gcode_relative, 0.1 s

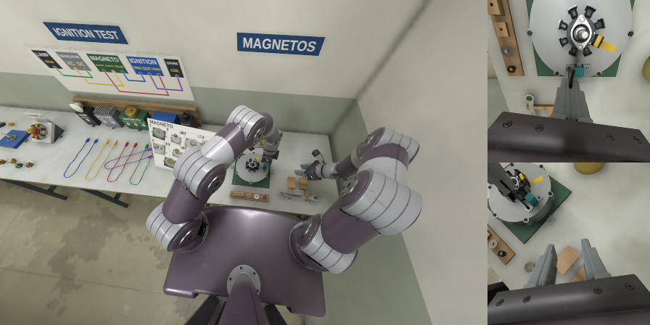R 428 -242 933, 39 48 -79, 76 -64 -1, 40. L 446 -66 936, -1 0 -100, 98 -18 -1, 3. Base. Camera 9 5 1688, 49 6 -87, 11 -99 0

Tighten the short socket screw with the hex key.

T2 G91 G1 X-0.5 Y0.0 Z0.0 A-0.2 B-0.2 C-12.9 S0.0
